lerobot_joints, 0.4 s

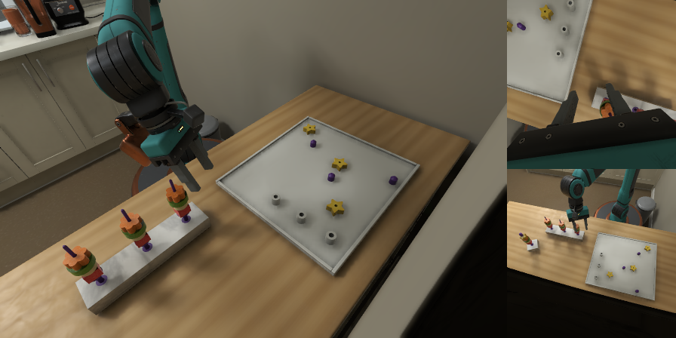R joints 24 -7 105 17 72 118, 606 -173 172, 28 19 -94, 56 -83 0, 52. Camera 974 -306 540, -58 42 -70, 63 77 -6
{"j1.pos": 23.9, "j2.pos": -6.6, "j3.pos": 104.6, "j4.pos": 17.3, "j5.pos": 71.8, "j6.pos": 118.1, "grip.pos": 48}

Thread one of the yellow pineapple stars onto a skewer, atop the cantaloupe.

{"j1.pos": 11.6, "j2.pos": -3.3, "j3.pos": 103.5, "j4.pos": 14.8, "j5.pos": 65.5, "j6.pos": 132.2, "grip.pos": 48}
